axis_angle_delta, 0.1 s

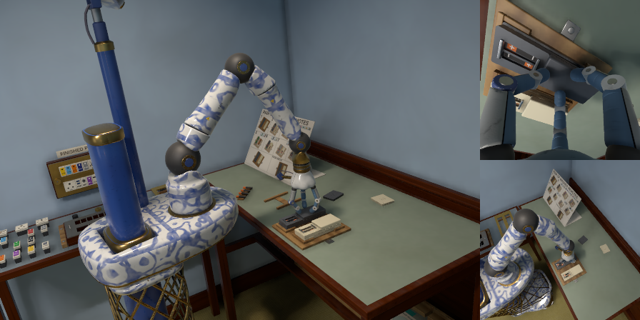R 444 -112 59, 0 0 -100, 99 -12 0, 34, tips 0 -25 146, 22 13 145, -22 13 146. Base. Camera -424 -1153 760, 48 81 -34, 83 -55 -13

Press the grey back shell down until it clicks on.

position: 0.0 0.0 -1.9; rotation: -0.98 0.15 -0.09 0.4; gripper: 3.5; thumb: 0.0 0.0 0.1; index: 0.1 0.0 0.2; middle: -0.1 0.0 0.0
base: 0.0 0.0 0.0
